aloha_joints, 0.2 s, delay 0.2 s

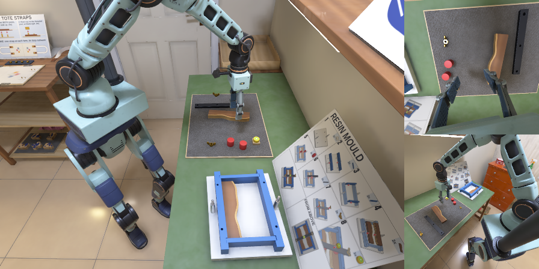R joints -27 44 32 96 -30 49 21, 370 402 131, 1 0 -100, -78 63 -1, 70. Torso joints 405. Base. Camera 765 -234 709, -49 52 -70, 76 65 -4
[-0.467, 0.768, 0.566, 1.676, -0.528, 0.848, 0.367, 0.51, 0.405, 0.000, 0.000, 0.000]

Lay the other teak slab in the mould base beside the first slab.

[-0.686, 0.864, 0.484, 1.534, -0.489, 0.859, 0.771, 0.51, 0.405, 0.000, 0.000, 0.000]
